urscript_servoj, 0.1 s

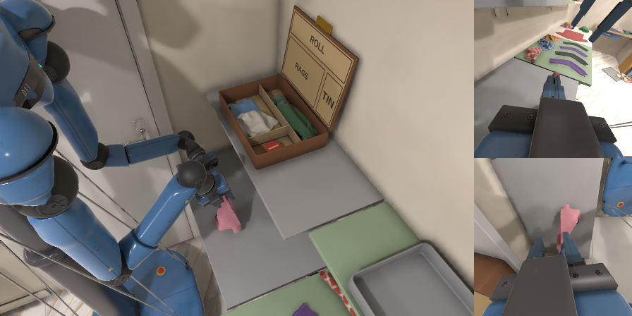R joints -17 -5 132 2 -104 107, 428 -101 335, 36 14 -92, -93 0 -37, 40. L joints 1 -8 93 75 -73 -91, 448 17 258, 29 -92 -26, -95 -30 -2, 2. Torso joints 839. Base. Camera 303 -669 1196, 20 63 -75, 93 -36 -5
servoj([-0.3000, -0.0901, 2.3097, 0.0271, -1.8211, 1.8613]) # right
rq_move(146) # right
servoj([0.0188, -0.1315, 1.6238, 1.3162, -1.2730, -1.5887]) # left
rq_move(250) # left
set_torso([0.839])
set_base([0.000, 0.000, 0.0000])

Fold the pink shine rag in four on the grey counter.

servoj([-0.1576, -0.1084, 2.3142, 0.1960, -1.8252, 1.8453]) # right
servoj([0.0549, -0.1232, 1.7283, 1.1947, -1.3864, -1.4896]) # left
rq_move(240) # left
